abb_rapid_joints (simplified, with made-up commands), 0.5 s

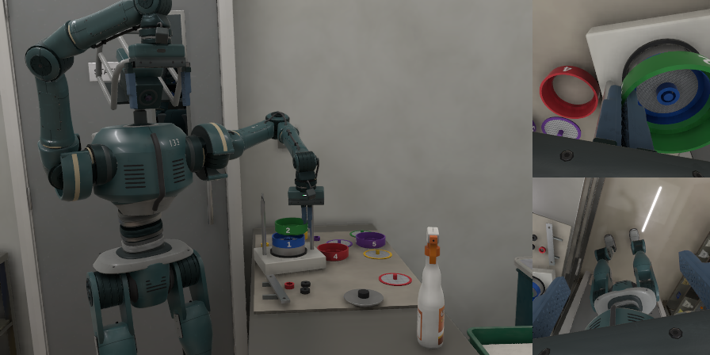R joints 156 8 -129 62 -24 107 -140, 408 -84 572, 0 0 -100, 0 -100 0, 110. L joints 60 112 -75 132 86 -80 -18, 218 457 157, -10 10 -99, -65 -76 -1, 3. Torso joints 488. Base. Camera 1465 -500 601, -83 53 -18, 55 84 -3
T_ROB_R: MoveAbsJ [156.2,8.3,-129.1,62.5,-24.4,106.5,-140.1], v10, fine, tool0;
T_ROB_R: g_MoveTo 110.0;
T_ROB_L: MoveAbsJ [59.6,112.4,-75.4,132.4,85.9,-79.8,-18.5], v10, fine, tool0;
T_ROB_L: g_MoveTo 3.0;
Set_torso [488.5];
Set_base [0.0,0.0,0.0];

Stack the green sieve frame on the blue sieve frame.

T_ROB_R: MoveAbsJ [156.3,8.5,-129.1,63.1,-24.4,106.1,-140.0], v10, fine, tool0;
T_ROB_L: MoveAbsJ [60.6,115.3,-80.5,135.1,83.0,-76.2,-25.1], v50, fine, tool0;
T_ROB_L: g_MoveTo 0.3;
Set_torso [490.3];
Set_base [-0.2,-0.1,0.0];
